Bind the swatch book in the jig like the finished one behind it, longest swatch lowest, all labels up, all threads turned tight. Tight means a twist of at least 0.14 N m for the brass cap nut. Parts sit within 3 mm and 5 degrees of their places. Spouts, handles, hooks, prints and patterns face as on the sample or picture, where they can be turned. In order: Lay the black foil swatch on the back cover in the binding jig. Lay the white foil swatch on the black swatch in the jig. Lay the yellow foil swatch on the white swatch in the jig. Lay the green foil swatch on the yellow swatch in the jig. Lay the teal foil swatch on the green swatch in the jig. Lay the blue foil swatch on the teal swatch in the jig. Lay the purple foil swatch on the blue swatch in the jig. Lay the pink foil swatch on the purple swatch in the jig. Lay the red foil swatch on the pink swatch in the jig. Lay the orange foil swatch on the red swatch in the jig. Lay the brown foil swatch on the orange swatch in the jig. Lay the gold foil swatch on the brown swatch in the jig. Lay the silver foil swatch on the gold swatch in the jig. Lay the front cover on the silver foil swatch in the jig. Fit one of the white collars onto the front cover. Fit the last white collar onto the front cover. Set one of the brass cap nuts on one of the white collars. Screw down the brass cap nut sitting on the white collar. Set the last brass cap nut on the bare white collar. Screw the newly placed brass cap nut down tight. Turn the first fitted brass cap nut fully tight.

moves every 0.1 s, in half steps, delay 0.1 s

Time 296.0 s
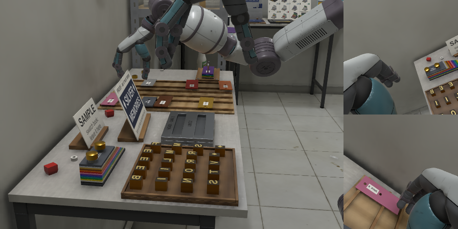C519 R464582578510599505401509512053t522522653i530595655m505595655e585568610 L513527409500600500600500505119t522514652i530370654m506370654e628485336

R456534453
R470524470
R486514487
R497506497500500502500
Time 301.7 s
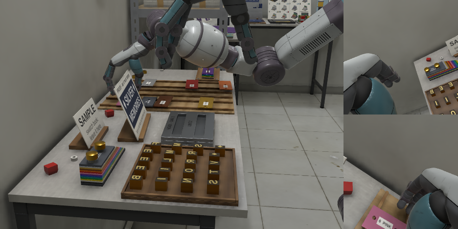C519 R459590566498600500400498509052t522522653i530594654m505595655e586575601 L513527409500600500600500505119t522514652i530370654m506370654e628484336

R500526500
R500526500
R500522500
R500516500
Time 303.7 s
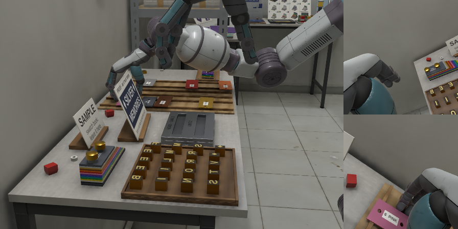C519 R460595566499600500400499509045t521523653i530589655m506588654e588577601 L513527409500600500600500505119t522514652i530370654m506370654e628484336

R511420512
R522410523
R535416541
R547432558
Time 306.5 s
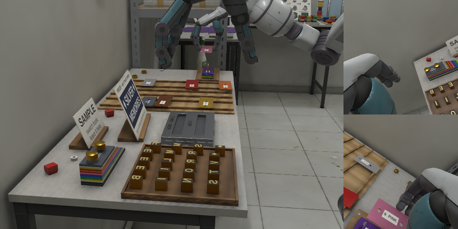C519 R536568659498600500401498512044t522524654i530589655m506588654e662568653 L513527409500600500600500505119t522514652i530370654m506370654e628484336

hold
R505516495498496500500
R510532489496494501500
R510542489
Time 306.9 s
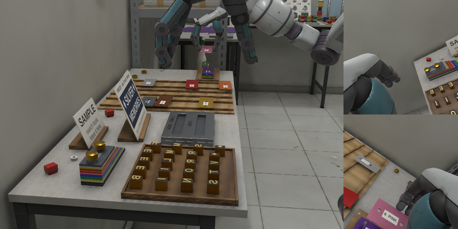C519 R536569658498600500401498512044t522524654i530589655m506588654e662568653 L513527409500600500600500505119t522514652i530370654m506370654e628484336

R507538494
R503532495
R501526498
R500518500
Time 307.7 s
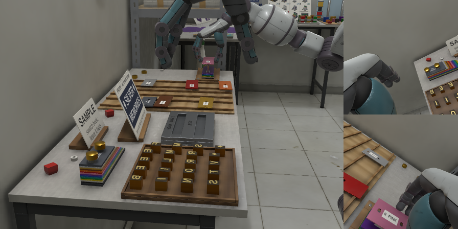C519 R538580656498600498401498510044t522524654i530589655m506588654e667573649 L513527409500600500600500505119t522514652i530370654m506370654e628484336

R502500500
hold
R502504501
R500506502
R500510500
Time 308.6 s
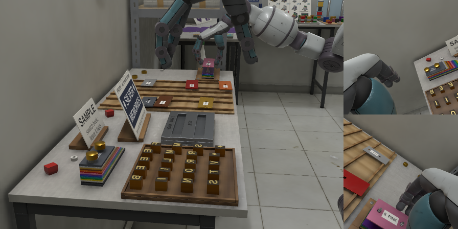C519 R538583656498600499401498510044t522524654i530589655m506588654e668574648 L513527409500600500600500505119t522514652i530370654m506370654e628484336

R500534500t500503500
R500522500t500501500i500499500m500499500
Rt500499500i500501500m500501500
hold
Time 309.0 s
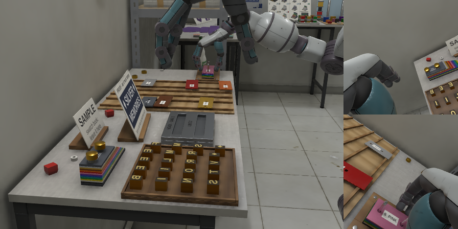C519 R538590656498600498401498510045t522523654i530589655m506588654e670576646 L513527409500600500600500505119t522514652i530370654m506370654e628484336

Rt500499500i500501500m500501500
Rt500499500i500502500m500501500
Rt500497500i500504500m500503500
Rt500496500i500506500m500506500
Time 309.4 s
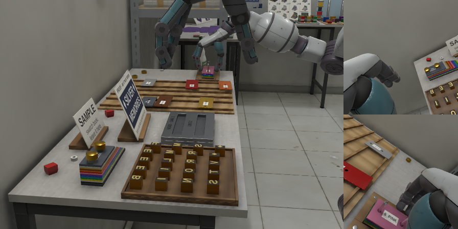C519 R538590656498600499401498510047t522522654i530590655m506589655e670576646 L513527409500600500600500505119t522514652i530370654m506370654e628484336

Rt500498500
Ri500502500
hold
Rt500501500
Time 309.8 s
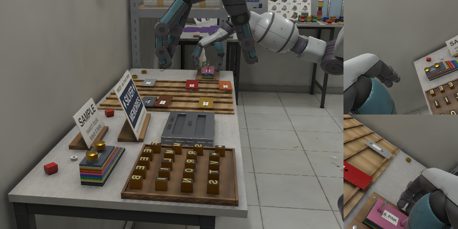C519 R538590656498600499401498510055t522520654i530596655m506595655e670576646 L513527409500600500600500505119t522514652i530370654m506370654e628484336

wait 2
R500482500
R500460498t500502500i500498500m500499500
R499436494t500504499i500497499e480482517
R494424483t500502500i500498500e470480520
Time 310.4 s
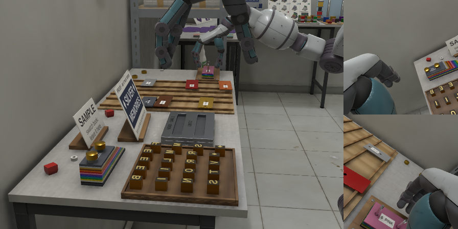C519 R538584656498600499401498510053t522521654i530595655m506595655e669575648 L513527409500600500600500505119t522514652i530370654m506370654e628484336

R479434456500498500500e456484515
R464462428
R456498412
R453522409502498500500
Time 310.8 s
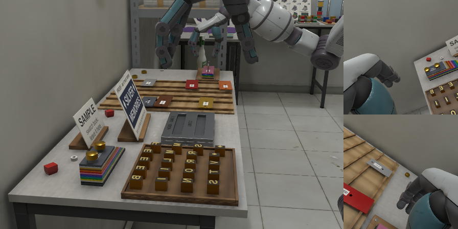C519 R533573645498600499400498509051t522522654i530594655m506594655e660572650 L513527409500600500600500505119t522514652i530370654m506370654e628484336

R453540410
R457548416500498500500
R463552425
R467550434500498500500
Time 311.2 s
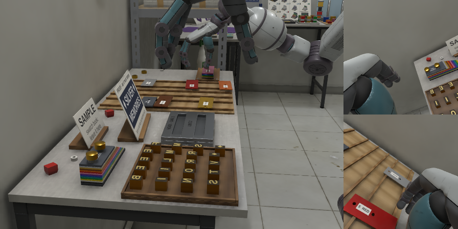C519 R523582627499600500400499508051t522522654i530594655m506594655e650577645 L513527409500600500600500505119t522514652i530370654m506370654e628485336

R476540450e481528465
R482528467
R490514484
hold
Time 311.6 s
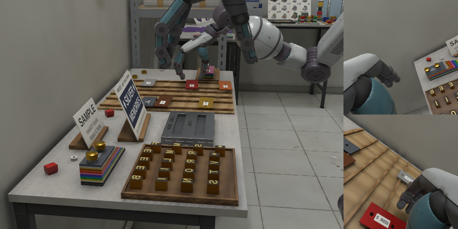C519 R518590617500600500400499507051t522522654i530594655m506594655e645582638 L513527409500600500600500505119t522514652i530370654m506370654e628484336

hold
hold
R501508498
R501518498
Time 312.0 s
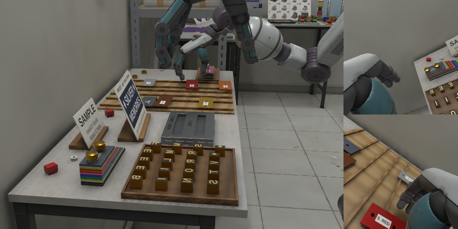C519 R518590617499600500400499507051t522522654i530594655m506594655e645583638 L513527409500600500600500505119t522514652i530370654m506370654e628484336

R502524500
R502524500
R500524500
R500520500
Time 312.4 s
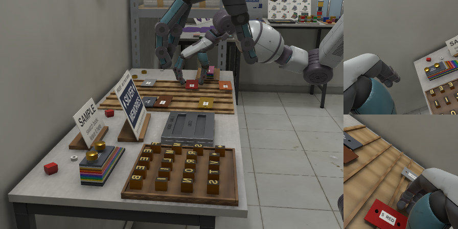C519 R519595617499600500400499507051t522522654i530594655m506594655e647584637 L513527409500600500600500505119t522514652i530370654m506370654e628484336

hold
hold
R499508502t500503500i500496500m500496500
Rt500507500i500492500m500493500
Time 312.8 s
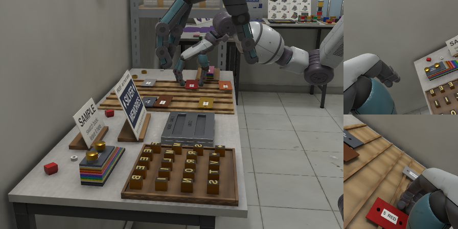C519 R519596617499600500400499507050t521523654i530593655m506594655e648584636 L513527409500600500600500505119t522514652i530370654m506370654e628484336

Rt500510500i500490500m500490500
Rt500504500i500496500m500489500
Rt500503499m500500499
R498510500500500502500t500505499i500497499
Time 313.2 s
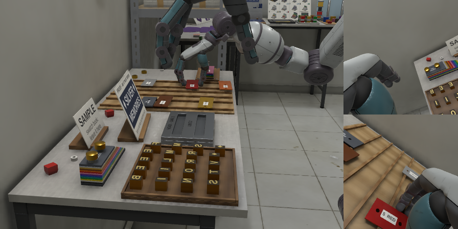C519 R519595617500600500400500507044t522523654i530588655m506587656e647584636 L513527409500600500600500505119t522514652i530370654m506370654e628484336

R500508500
R500504502i500498499
hold
hold
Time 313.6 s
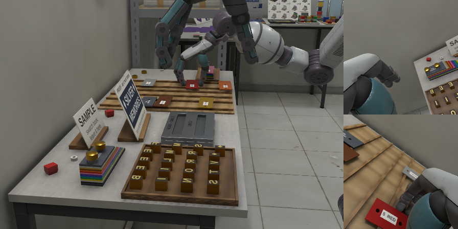C519 R519596617499600500400499507045t522523654i530588655m506589654e648584636 L513527409500600500600500505119t522514652i530370654m506370654e628484336

R500496500
R500484500
R500464502
R501444504
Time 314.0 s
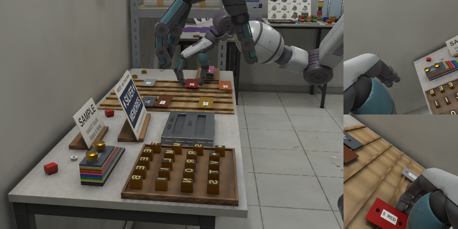C519 R519593617499600500400499507045t521524654i530588655m506589654e647584637 L513527409500600500600500505119t522514652i530370654m506370654e628484336

R505428511
R512418522500502500500
R518422541
R525434560500502500500
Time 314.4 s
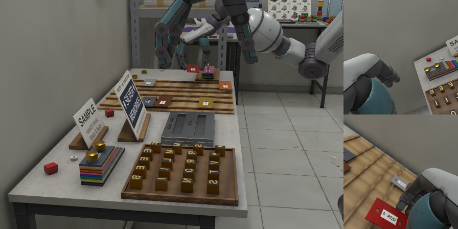C519 R520578620498600500400498508045t521524654i530588655m506589654e644579641 L513527409500600500600500505119t522514652i530370654m506370654e628484336

R530452573500504498500
R534468582e532478529
R534482588500502500500
R534494588500502500500
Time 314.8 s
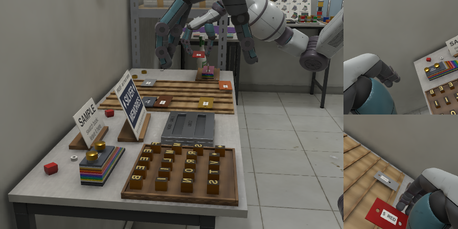C519 R527568636499600500401499510045t521524654i530588655m506589654e648573648 L513527409500600500600500505119t522514652i530370654m506370654e628484336

R533498585500504500500
R531502577
R526502564
R520502547
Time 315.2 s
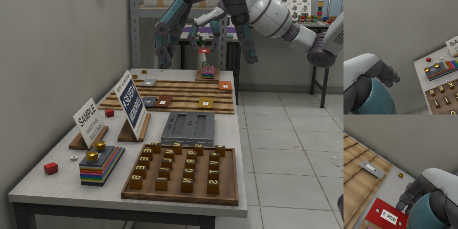C519 R533568654498600500401498512045t521524654i530588655m506589654e657570652 L513527409500600500600500505119t522514652i530370654m506370654e628484336

R511500528
R505500511
hold
hold
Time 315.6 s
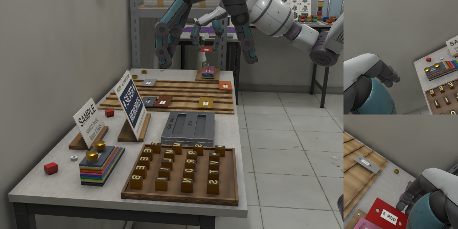C519 R536568659499600500401499512045t521524654i530588655m506589654e661568653 L513527409500600500600500505119t522514652i530370654m506370654e628484336

R500500500
R501508498502502500500
R507524494504504499500
R512538491
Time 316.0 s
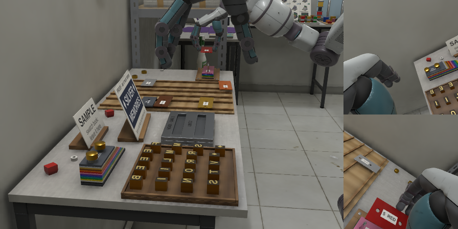C519 R536569658499600501401499513045t521524654i530588655m506589654e661569653 L513527409500600500600500505119t522514652i530370654m506370654e628484336

R510540491
R507536494e512520483
R503530497
R502524500
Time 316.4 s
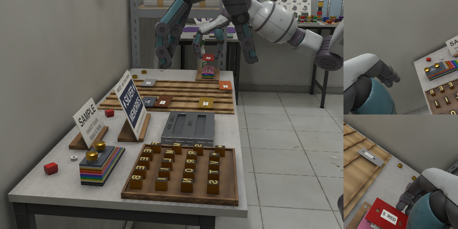C519 R538577657499600502401499514045t521524654i530588655m506589654e665572650 L513527409500600500600500505119t522514652i530370654m506370654e628484336

R500514500
R500508500
hold
hold
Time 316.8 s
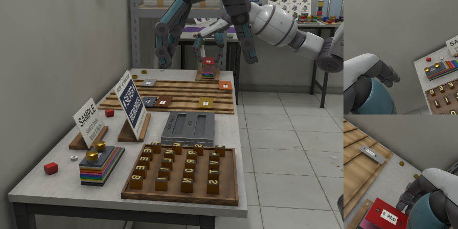C519 R538580657499600502401499514045t521524654i530588655m506589654e666574648 L513527409500600500600500505119t522514652i530370654m506370654e628484336

hold
R500502500
R500504500
R500510500
R500514500
R500522500
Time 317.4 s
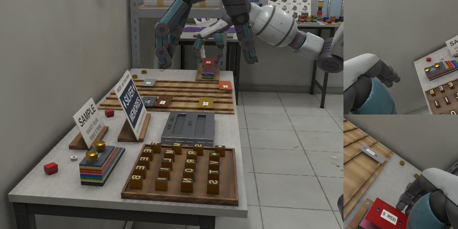C519 R538581657499600502401499514045t521524654i530588655m506589654e666574648 L513527409500600500600500505119t522514652i530370654m506370654e628484336

R500528500
R500532500
R498530500t501503499
R498518500t500501500i500499500
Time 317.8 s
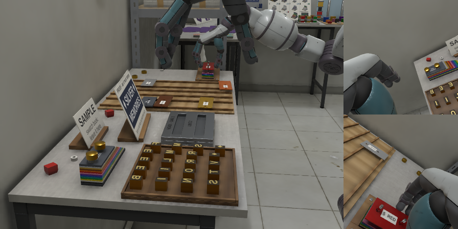C519 R538587657499600502401499514045t521524654i530588655m506589654e668576646 L513527409500600500600500505119t522514652i530370654m506370654e628484336

R500506500t500499500i500501500m500501500
hold
Rt500499500i500501500m500502500
Ri500501500
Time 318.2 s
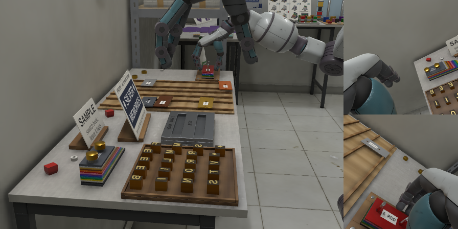C519 R538589657499600502401499514047t521523654i530589655m506590654e668577646 L513527409500600500600500505119t522514652i530370654m506370654e628484336

Rt500497500i500503500m500503500
Rt500497500i500506500m500504500
Rm500504500
hold
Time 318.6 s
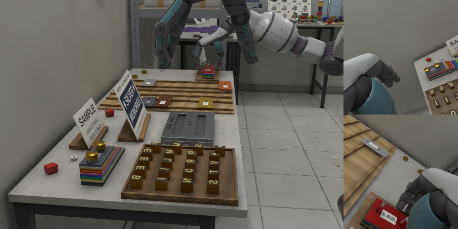C519 R538589657499600502401499514052t521520654i530593655m506593654e668577646 L513527409500600500600500505119t522514652i530370654m506370654e628484336

Rt500500499
hold
Rt500501500
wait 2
R500482500
R502460500t500502500i499498500m500499500
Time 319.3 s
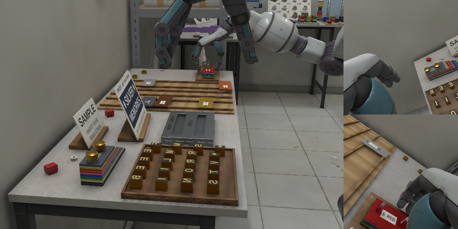C519 R538589657499600502401499514055t521520653i530596655m506596654e668577646 L513527409500600500600500505119t522514652i530370654m506370654e628484336

R504436493t500503500
R507424480i500498500
R514440449500498498500t500501500e487492507
R523468418498496499500t500499500m500499500
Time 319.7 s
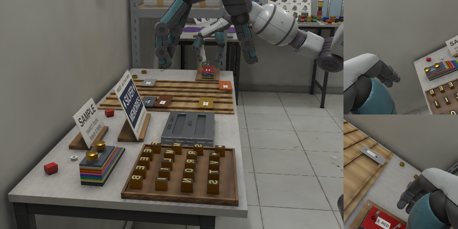C519 R539577655499600502401499514051t521523653i530594655m506595654e666573649 L513527409500600500600500505119t522514652i530370654m506370654e628484336

R530502402t500499500
R531524400498496500500
R528542403498494500500
R525548409
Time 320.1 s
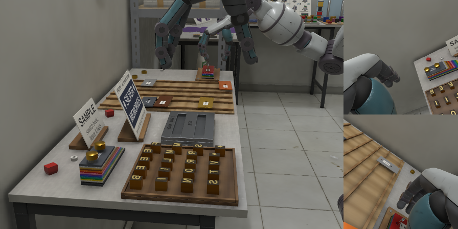C519 R544575636499600501401499511051t521522653i530594655m506594654e668577646 L513527409500600500600500505119t522514652i530370654m506370654e628484336

R523552418498496499500
R522550429
R517540444e519526469
R511528462e514520474
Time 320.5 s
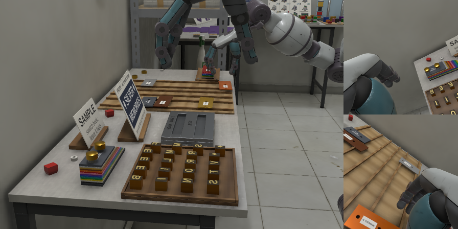C519 R549586618499600501400499509051t521522653i530594655m506594654e674583639 L513527409500600500600500505119t522514652i530370654m506370654e628484336

R505514480e507510486
Re501502498
hold
hold
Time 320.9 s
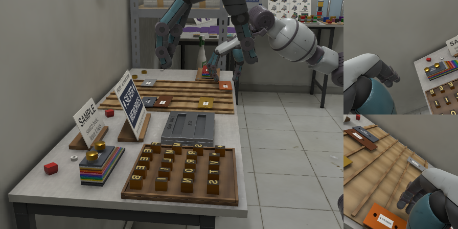C519 R551589613499600500400499508051t521522653i530594655m506594654e676586635 L513527409500600500600500505119t522514652i530370654m506370654e628484336

R498510500500498500500
R496520499
R496524499
R498524500
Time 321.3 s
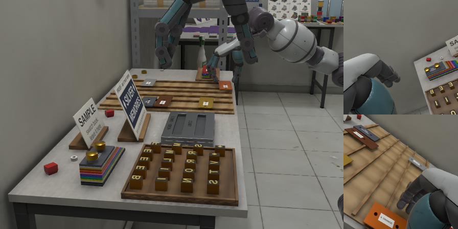C519 R551592613499600500400499508051t521522653i530594655m506594654e677586635 L513527409500600500600500505119t522514652i530370654m506370654e628484336

R500522500
R500518500
R500510500
hold
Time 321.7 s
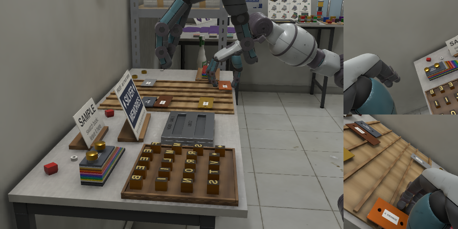C519 R550596613499600500400499507051t521522653i530593655m506594654e678587633 L513527409500600500600500505119t522514652i530370654m506370654e628484336

Ri500501500
Rt500502500i500498500m500499500
Rt500505500i500495500m500495500
Rt500509500i500491500m500492500
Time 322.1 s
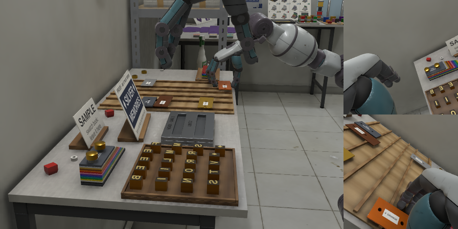C519 R550596613498600500400498507050t521523653i530593655m506593654e679587633 L513527409500600500600500505119t522514652i530370654m506370654e628484336

Rt500511500i500488500m500490500
R502506501t500501500i500497500m500501500
Rt500503499m500501499
hold
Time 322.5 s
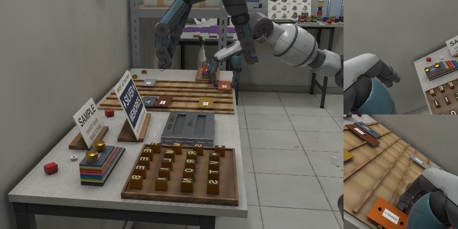C519 R550596613498600500400498508045t521524654i530590655m506590655e679588633 L513527409500600500600500505119t522514652i530370654m506370654e628484336

R500504500i499499499
R500502500m500499500
hold
R500498502
